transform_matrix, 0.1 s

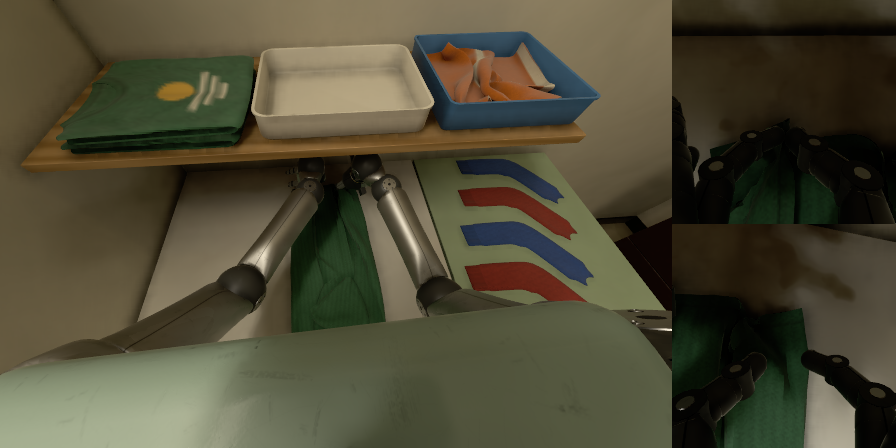R 659 -120 822, 49 6 -87, 22 -97 6, 26, tips 0 -23 145, 23 102 129, 0 21 146, -23 102 129. L 716 19 802, 56 4 -83, -6 -99 -10, 0, tips 0 10 146, 23 -85 143, 0 -7 148, -23 -77 145. Base. Head -6 59. Camera 123 -8 1458, 51 -6 -86, -11 -99 0
right matrix: 0.843 0.225 0.490 0.659 0.227 -0.972 0.055 -0.120 0.488 0.065 -0.870 0.822; gripper: 0.026; thumb: 0.000 -0.023 0.145; index: 0.023 0.102 0.129; middle: 0.000 0.021 0.146; ring: -0.023 0.102 0.129
left matrix: 0.827 -0.064 0.559 0.716 -0.107 -0.993 0.044 0.019 0.552 -0.096 -0.828 0.802; gripper: 0.000; thumb: 0.000 0.010 0.146; index: 0.023 -0.085 0.143; middle: 0.000 -0.007 0.148; ring: -0.023 -0.077 0.145
base: 0.000 0.000 0.000
head: -0.110 1.026

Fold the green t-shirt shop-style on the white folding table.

right matrix: 0.842 0.225 0.490 0.659 0.227 -0.972 0.055 -0.120 0.489 0.065 -0.870 0.822; index: 0.023 0.102 0.130
left matrix: 0.824 -0.055 0.564 0.719 -0.095 -0.995 0.041 0.013 0.558 -0.087 -0.825 0.794; thumb: 0.000 -0.025 0.122; index: 0.023 -0.088 0.140; middle: 0.000 0.041 0.107
